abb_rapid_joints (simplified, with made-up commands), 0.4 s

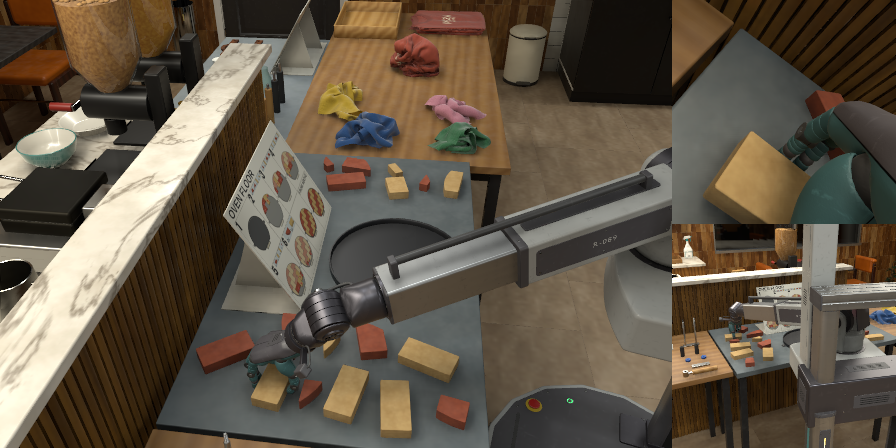R joints -36 79 213 -24 -50 43, 711 421 818, -1 0 -100, 100 6 -1, 53, tips 15 13 122, 24 81 123, 6 81 123, -9 31 78, -18 32 70. Torso joints 648. Base. Camera 311 1068 1745, 30 -75 -59, -93 -36 -2
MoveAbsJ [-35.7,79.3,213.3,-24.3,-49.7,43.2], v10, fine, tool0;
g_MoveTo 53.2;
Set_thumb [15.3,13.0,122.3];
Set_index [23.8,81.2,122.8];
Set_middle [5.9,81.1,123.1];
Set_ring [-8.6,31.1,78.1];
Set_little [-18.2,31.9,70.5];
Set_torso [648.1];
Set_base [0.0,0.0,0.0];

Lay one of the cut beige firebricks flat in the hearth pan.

MoveAbsJ [-35.7,79.2,213.6,-24.3,-49.6,43.3], v40, fine, tool0;
g_MoveTo 36.0;
Set_thumb [15.8,26.8,119.4];
Set_index [22.9,71.3,122.3];
Set_middle [5.9,71.5,120.7];
Set_ring [-8.6,30.1,74.6];
Set_little [-16.7,31.4,67.5];
Set_torso [658.5];
Set_base [0.1,0.1,0.0];
